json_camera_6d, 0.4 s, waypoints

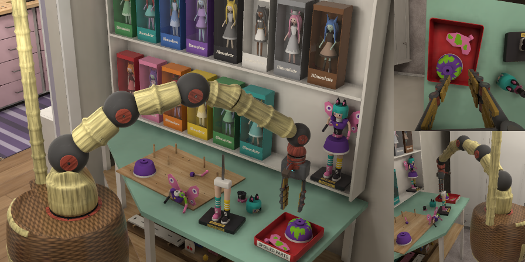R 343 264 2124, -1 90 43, -87 -21 45, 46. Base. Camera 2064, -1 -90 -44
{"arm": {"position": [0.343, 0.264, 2.124], "rotation": [-0.494, 0.368, -0.788, -0.869, -0.215, 0.445], "gripper": 0.046}, "base": [0.000, 0.000, 0.000]}

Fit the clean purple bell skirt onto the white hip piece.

{"arm": {"position": [0.238, 0.209, 2.212], "rotation": [-0.493, 0.366, -0.789, -0.870, -0.217, 0.443], "gripper": 0.046}, "base": [0.000, 0.000, 0.000]}
